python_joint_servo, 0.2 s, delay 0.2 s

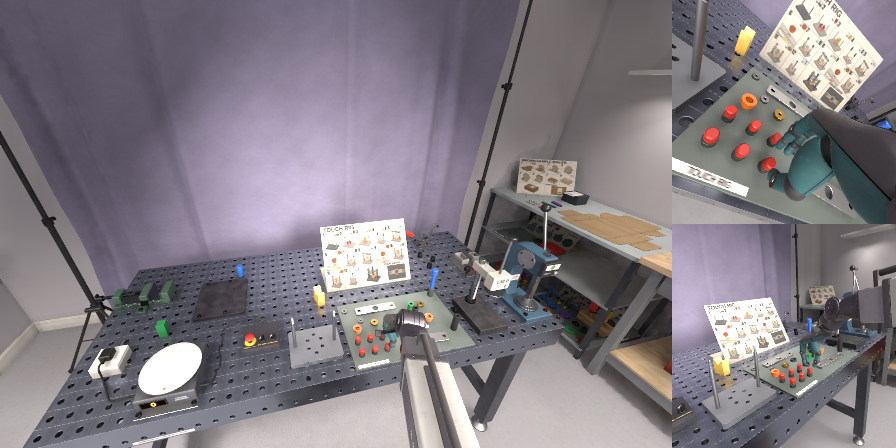R joints 13 80 49 9 -44 -15, 667 -104 915, -1 0 -100, 100 -4 -1, 29, tips 15 24 122, 23 68 123, 6 68 123, -9 32 78, -18 32 71. Torso joints 712. Base. Camera 44 160 1720, 88 -11 -47, -12 -99 0
arm.servo_j([0.222, 1.389, 0.049, 0.154, -0.765, -0.254])
arm.gripper.move(0.029)
arm.move_thumb(0.015, 0.024, 0.122)
arm.move_index(0.023, 0.068, 0.123)
arm.move_middle(0.006, 0.068, 0.123)
arm.move_ring(-0.009, 0.032, 0.078)
arm.move_little(-0.018, 0.032, 0.071)
torso.move(0.712)
base.move(0.000, 0.000, 0.000)

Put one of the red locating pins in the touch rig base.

arm.servo_j([0.221, 1.379, 0.050, 0.155, -0.755, -0.255])
arm.gripper.move(0.026)
arm.move_thumb(0.015, 0.028, 0.122)
arm.move_index(0.023, 0.066, 0.123)
arm.move_middle(0.006, 0.067, 0.123)
arm.move_little(-0.018, 0.032, 0.070)
